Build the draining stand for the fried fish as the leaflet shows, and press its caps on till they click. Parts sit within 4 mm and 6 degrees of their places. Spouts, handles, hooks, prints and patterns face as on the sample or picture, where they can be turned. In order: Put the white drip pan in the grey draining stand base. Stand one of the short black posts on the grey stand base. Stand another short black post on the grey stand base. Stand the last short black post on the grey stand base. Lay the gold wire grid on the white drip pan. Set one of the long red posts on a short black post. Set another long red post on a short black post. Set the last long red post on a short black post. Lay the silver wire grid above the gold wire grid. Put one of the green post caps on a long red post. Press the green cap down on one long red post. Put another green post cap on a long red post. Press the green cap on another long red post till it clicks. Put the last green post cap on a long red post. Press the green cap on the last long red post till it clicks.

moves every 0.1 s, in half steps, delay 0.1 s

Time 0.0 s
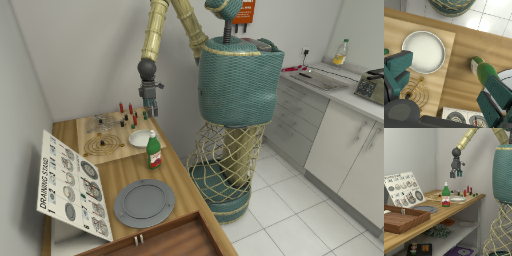C534 R448649516500600500536500407112e470504594

hold
R500494500
R500480500e500482500
R500464500e500464500
R502454499e501456502
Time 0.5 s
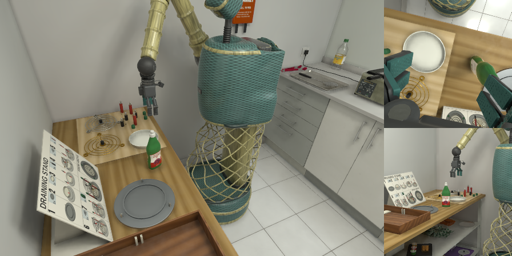C534 R448646516500600500536500407112e470502594

R502454499e502458503
R500458500e501460502
R500470500e496464495
R500486500e497478492
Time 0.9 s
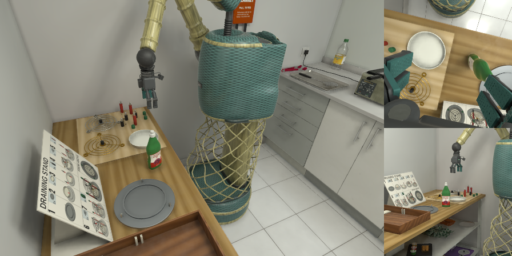C534 R448636516500600500536500407112e471493595

hold
hold
hold
hold
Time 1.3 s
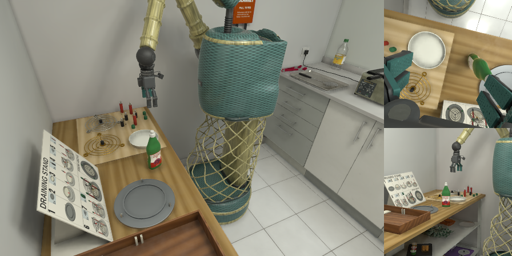C534 R448635516500600500536500407112e470490594

hold
B500500503
B500500510
B500500517
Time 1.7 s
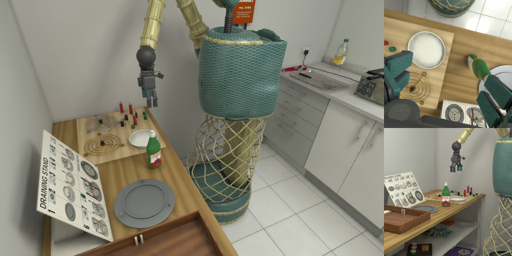C534 R448635515500600500537500407112e470490594

B500500524
B500500530
R502500499 B500500536
B500500542
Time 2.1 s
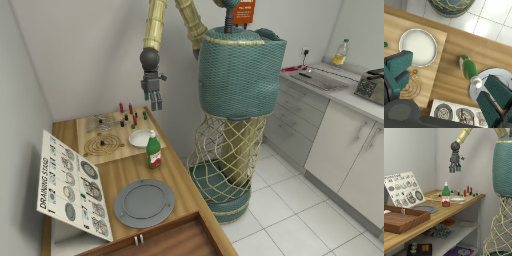C534 R455635506500600500544500410112e470490587

B500500548
B500500554
R502500499 B500500560
B500500563
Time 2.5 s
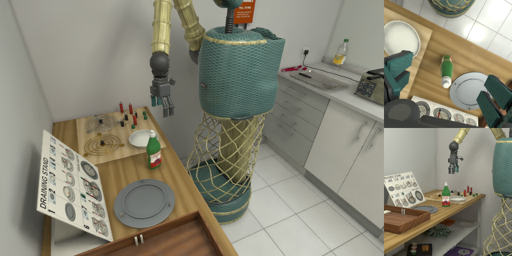C534 R469635491500600500557500418112e471490574

B500500567
B500500571
R502498499 B500500575
B500500578
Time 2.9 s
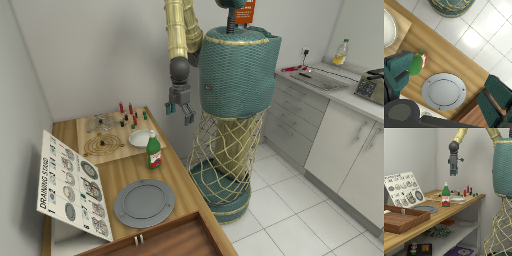C534 R492635474500600500573500432112e476490556

R502500499 B500500579
B500500582
B500500582
B500500582
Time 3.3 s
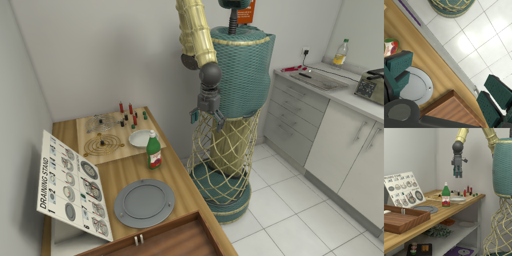C534 R522635460500600500588500452112e487490537

B500500583
B500500582
B500500581
B500500579
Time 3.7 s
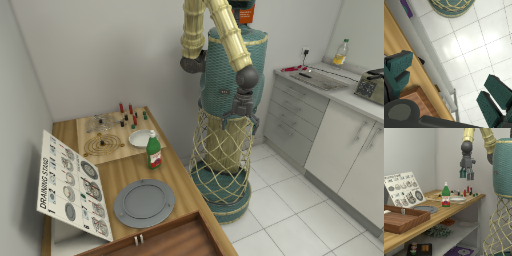C534 R556635455500600500597500476112e502490520

B500500577
B500500574
B500500570
B500500566
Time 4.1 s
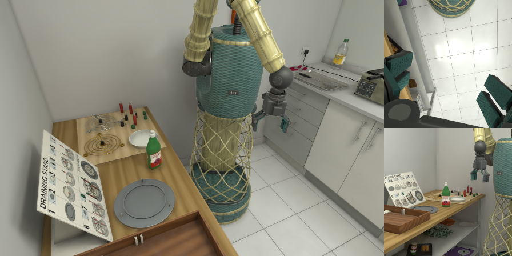C534 R587635458500600500600500499112e520490508

B500500563
B500500559
B500500553
B500500547
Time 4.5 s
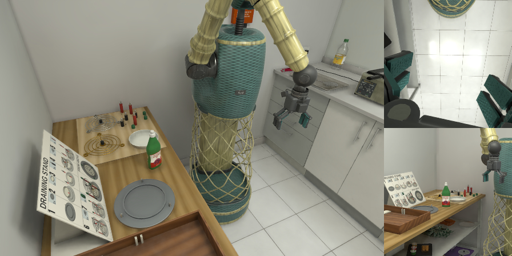C534 R611635465500600500598500518112e537490502

R497500500 B500500541
B500500535
B500500529
B500500522
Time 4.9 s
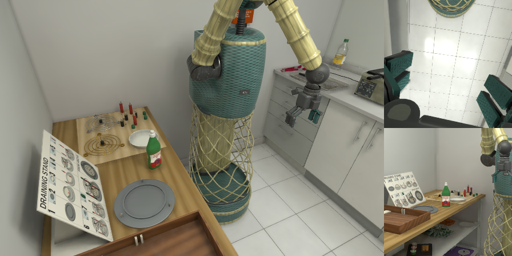C534 R625635472500600500595500530112e548490500

B500500516
R497498500 B500500509
B501500503
B507500500
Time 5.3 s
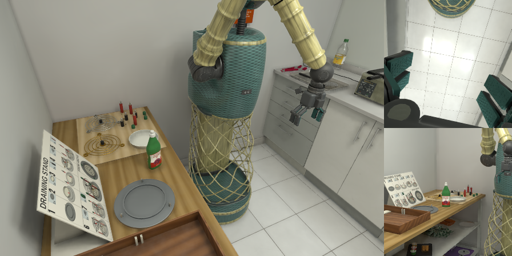C534 R630635475500600500594500534112e552490499

B517500499
B526500499
B535500500
B543500500
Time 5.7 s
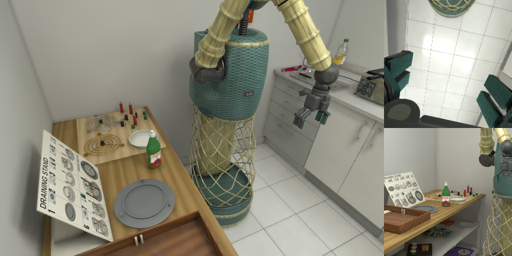C534 R633635467500600500594500534112e554490493

B550500500
B556500500
B562500500
B565500499
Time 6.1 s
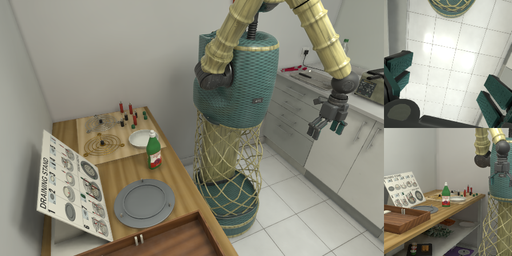C534 R640635445500600500594500534112e561490472

B566500499
B567500500
B566500500
B564500500
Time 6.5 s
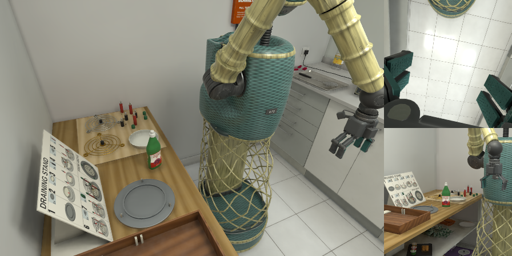C534 R650635417500600500594500534112e571490445

B561500500
B555500500
B548500500
B540500500
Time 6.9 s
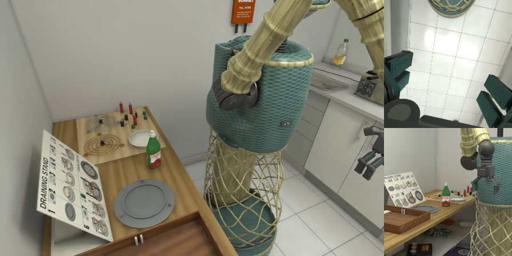C534 R658635392500600500594500534112e579490419

B532500500
B524500500
B514500500
hold
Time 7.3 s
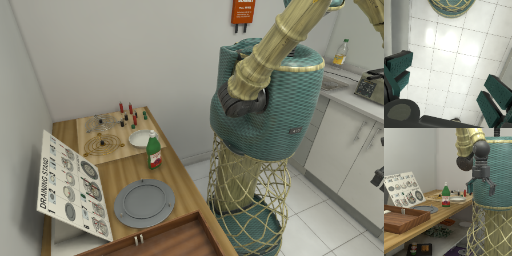C534 R662635380500600500594500534112e584490405

B501500496
B500500490
R500502497 B499500484
B499500479
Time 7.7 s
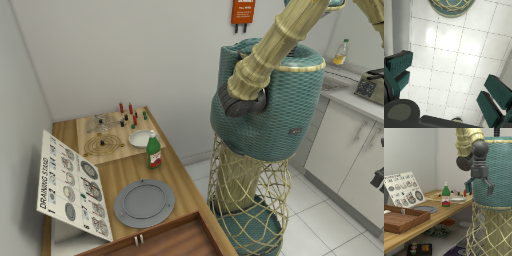C534 R660635378500600500595500532112e584490404

B500500473
R498498501 B500500467
B500500461
B500500457
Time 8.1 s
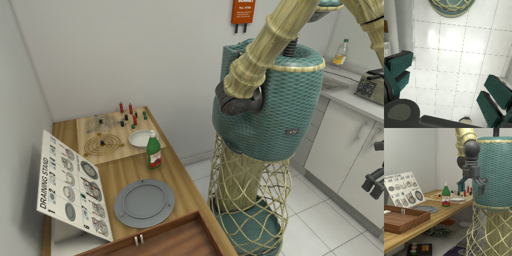C534 R650635373500600500597500523112e576490405

B500500452
B500500446
R498500501 B500500443
B500500439
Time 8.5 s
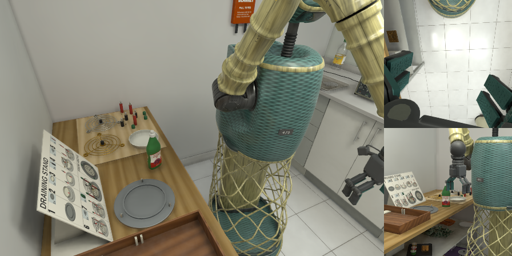C534 R630635365500600500600500508112e563490409

B500500433
B500500430
B500500427
R500500500 B500500424
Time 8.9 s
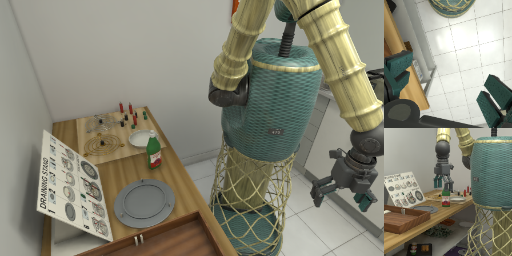C534 R603635360500600500599500487112e547490416

B500500422
B500500420
B500500418
B500500416
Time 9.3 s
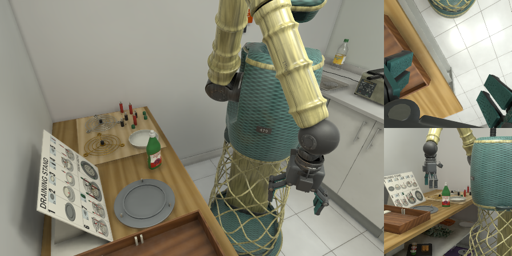C534 R571635362500600500593500464112e530490429

R498498501 B500500415
B500500417
B500500416
B500500417
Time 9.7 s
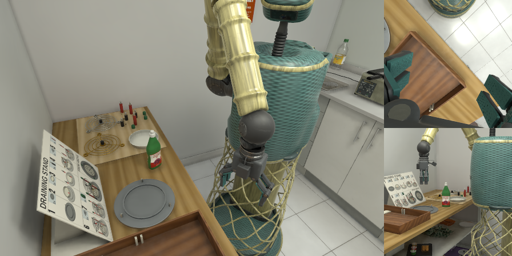C534 R537635372500600500581500441112e515490448

B500500418
B500500419
R502500499 B500500421
B500500423
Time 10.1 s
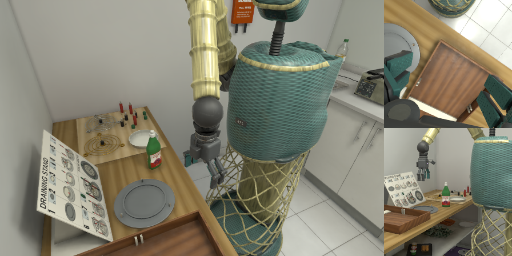C534 R508635390500600500563500422112e506490469

B500500425
B500500427
B500500430
B500500434
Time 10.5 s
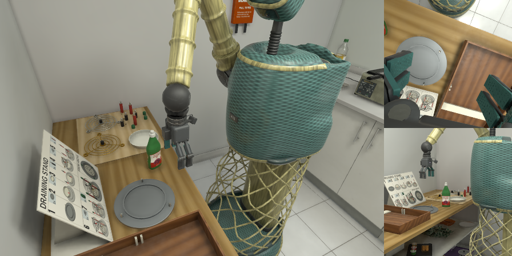C534 R487635412500600500544500410112e503490489

B500500439
R502500499 B500500443
B500500448
B500500452
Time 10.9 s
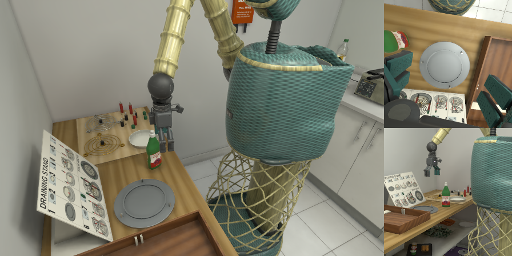C534 R474635432500600500527500404112e504490506

B500500457
R502500499 B500500462
B500500468
B500500473
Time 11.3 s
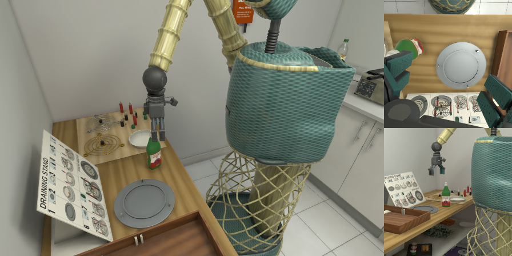C534 R467635448500600500514500401112e506490518

B500500479
R500500497 B500500485
B500500491
hold
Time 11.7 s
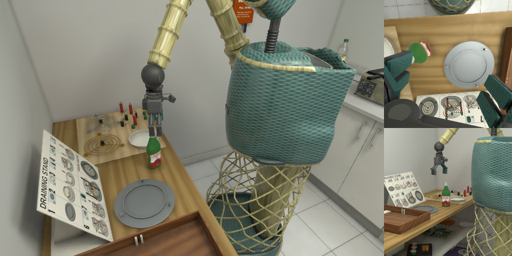C534 R465635455500600500508500400112e508490524

hold
R500498500500500500460
R498494507500500500460
R494488515500500500460
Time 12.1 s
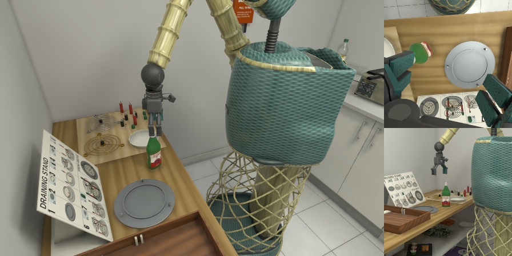C534 R465635456500600500508500400101e508490524

R486480531500500500460
R476472548500500500463
R466466568
R461464580500498500500
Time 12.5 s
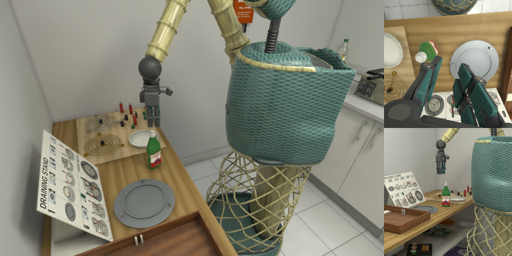C534 R461630464500600500508500400030e509488531

R459464584e501494584
R457466585503496500500e501498584
R457468588e505500579
R455468587500498500500e507500575
